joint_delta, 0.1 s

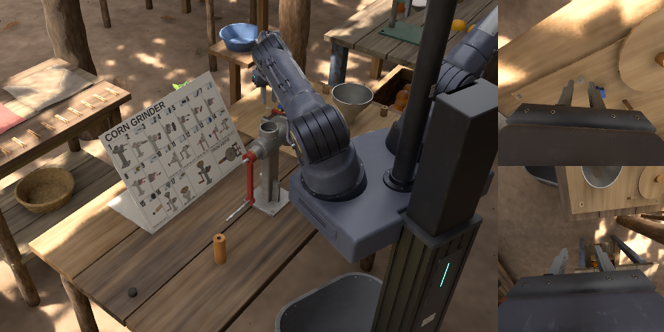R joints 78 40 95 85 120 -100 -100, 409 -443 1151, 0 0 -100, 94 33 0, 52. L joints -15 90 16 30 -38 70 22, 638 -39 846, 0 0 -100, -17 -99 0, 28. Torso joints 597. Base. Camera -682 829 1856, 66 -39 -64, -52 -86 -1

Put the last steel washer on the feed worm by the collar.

L505521496485500489494500 B500500500
